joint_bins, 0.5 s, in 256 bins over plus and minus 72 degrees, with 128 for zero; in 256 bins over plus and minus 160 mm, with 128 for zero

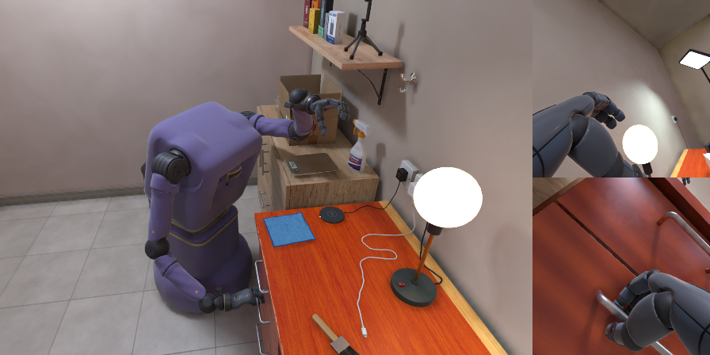R joints 23 30 -14 69 -39 44 62, 588 -278 121, 55 50 -67, 50 45 74, 10, tips 17 26 106, 26 51 106, 7 51 106. L joints 117 -3 -42 74 19 -65 59, 723 -64 823, 66 -53 -53, -66 -7 -75, 70, tips 17 3 106, 26 -83 107, 7 -83 107. Torso joints 90. Camera 1053 -959 1224, -45 71 -54, 84 54 1

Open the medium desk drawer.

127 128 128 128 128 128 128 0 128 134 128 128 124 128 128 124 128 128 128 128 128 128 128 128 217 128 128 128 128 128 128 128 128 128 128
